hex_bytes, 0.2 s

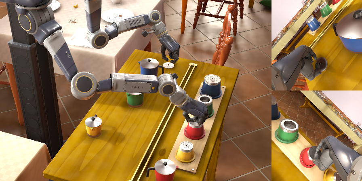R 243 1093 1294, 8 100 5, 99 -8 -7, 0, tips 18 36 106, 19 56 108, 6 45 64, -11 42 57, -22 41 51. L 172 1141 1822, 5 100 -4, -75 6 65, 5, tips 17 -32 106, 18 -62 108, 7 -43 74, -10 -40 66, -21 -39 59. Base. Camera 1159, 0 59 81, 100 0 0

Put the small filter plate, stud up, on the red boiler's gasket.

7FC801802800800800ECA8017D68157FC83A8098007FD8378037E38297FB7F480F800800800800800800F1C800800800800800800800800800800800800800800800800800800
